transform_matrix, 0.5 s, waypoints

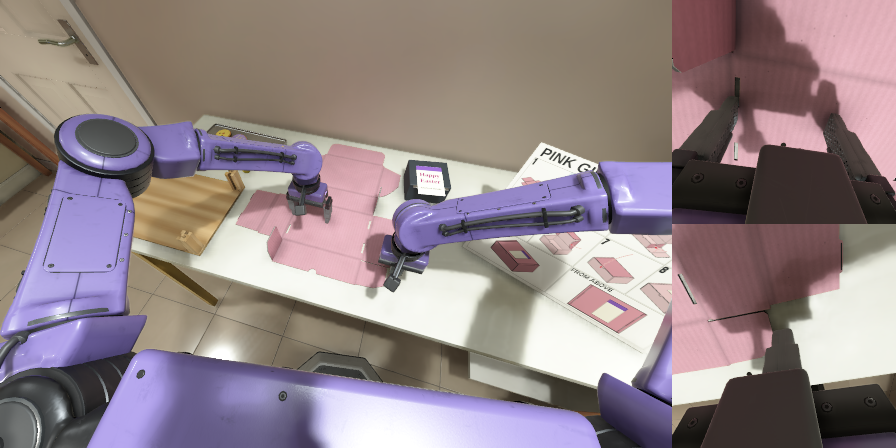R 376 -104 43, 0 0 -100, -17 -98 0, 0. L 545 137 15, 0 0 -100, -17 -99 0, 94. Base. Head 7 56. Camera 118 8 618, 55 7 -83, 12 -99 0
right matrix: 0.985 -0.174 0.001 0.376 -0.174 -0.985 -0.001 -0.104 0.001 0.000 -1.000 0.043; gripper: 0.000
left matrix: 0.985 -0.171 0.003 0.545 -0.171 -0.985 0.000 0.137 0.003 -0.001 -1.000 0.015; gripper: 0.094
base: 0.000 0.000 0.000
head: 0.125 0.984

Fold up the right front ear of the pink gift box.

right matrix: 0.985 -0.174 -0.004 0.378 -0.174 -0.985 -0.003 -0.104 -0.004 0.004 -1.000 0.041
left matrix: 0.985 -0.173 0.001 0.546 -0.173 -0.985 0.006 0.138 0.000 -0.007 -1.000 0.008
